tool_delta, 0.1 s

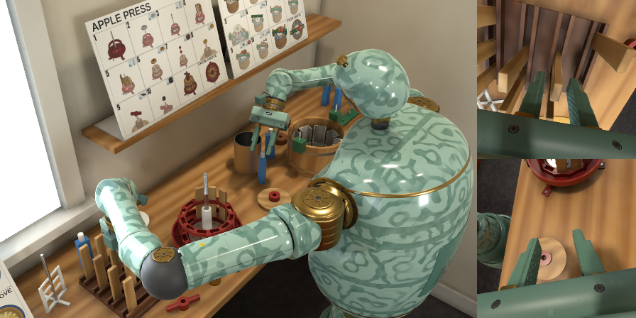R 72 873 1237, -27 75 -60, -91 -1 40, 41. L -266 939 856, 0 100 0, 77 0 -63, 28. Base. Camera 1057, 0 59 81, 100 -1 0

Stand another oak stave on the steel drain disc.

R500500500 L500500500500500501472 B500500500
